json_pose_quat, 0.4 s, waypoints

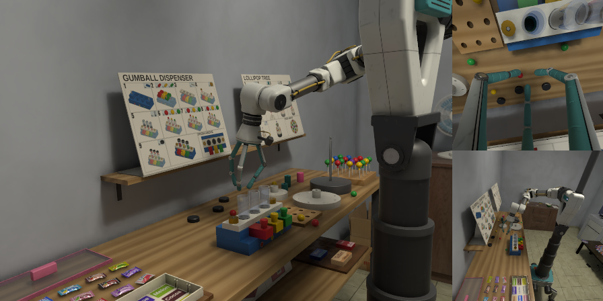R 525 -37 927, 19 7 -98, 48 86 16, 36, tips 0 -24 200, 21 12 200, -21 12 200. Base. Camera -307 808 1235, 72 -68 -16, -69 -72 -4
{"arm": {"position": [0.525, -0.037, 0.927], "rotation": [0.081, 0.256, 0.961, 0.060], "gripper": 0.036, "thumb": [0.000, -0.024, 0.200], "index": [0.021, 0.012, 0.200], "middle": [-0.021, 0.012, 0.200]}, "base": [0.000, 0.000, 0.000]}

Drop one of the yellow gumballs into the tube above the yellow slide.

{"arm": {"position": [0.632, -0.145, 0.868], "rotation": [0.113, 0.257, 0.959, 0.035], "thumb": [0.000, -0.025, 0.200], "index": [0.020, 0.012, 0.200], "middle": [-0.022, 0.012, 0.199]}}
